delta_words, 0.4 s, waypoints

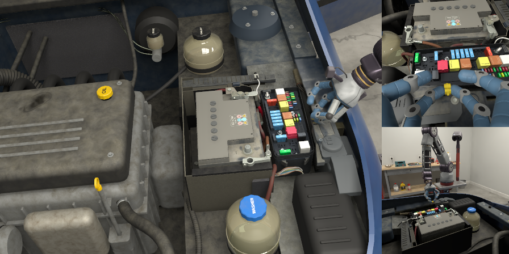R 251 855 842, -69 73 0, 2 1 100, 38, tips 18 -27 131, 18 27 131, -18 15 148, -18 -8 146. Camera 889, -8 72 69, 99 11 0

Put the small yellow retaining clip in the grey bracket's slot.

R down 2 open 1t500500500i500501500m500491497r500507497
